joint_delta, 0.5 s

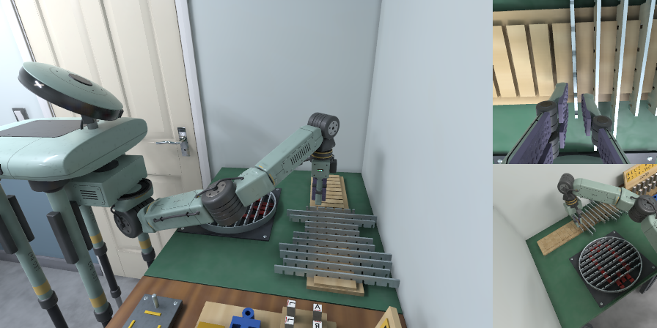R joints 17 108 -75 62 -79 112 -129, 801 161 952, -1 0 -100, -3 -100 0, 15. Torso joints 519. Base. Camera 786 -651 1444, -24 88 -41, 97 23 -7

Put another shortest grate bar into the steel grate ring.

R496499496492491494471499 B500500500
